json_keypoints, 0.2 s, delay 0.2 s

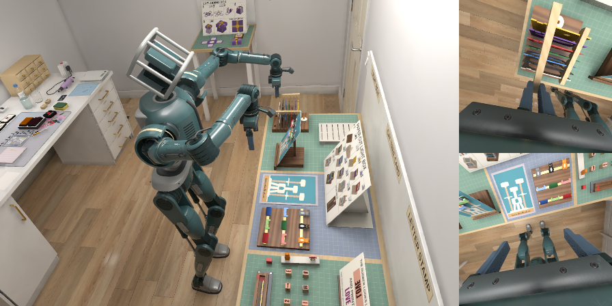R 407 -88 407, 0 0 -100, 0 -100 0, 110. L 436 575 197, -1 0 -100, 5 -100 0, 11. Base. Camera 632 -1171 1283, -23 73 -65, 97 18 -13
{"right": {"points": [407.1, -88.2, 527.2, 407.3, -23.1, 407.3, 407.2, -153.1, 407.2]}, "left": {"points": [436.4, 575.0, 316.9, 436.5, 559.4, 196.9, 434.8, 590.3, 196.9]}, "base": [0.0, 0.0, 0.000]}

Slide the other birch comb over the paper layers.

{"right": {"points": [407.2, -88.0, 527.0, 407.4, -23.0, 407.1, 407.3, -153.0, 407.0]}, "left": {"points": [443.6, 591.1, 291.8, 443.0, 577.4, 171.8, 442.7, 604.6, 171.8]}, "base": [0.0, -0.2, 0.000]}
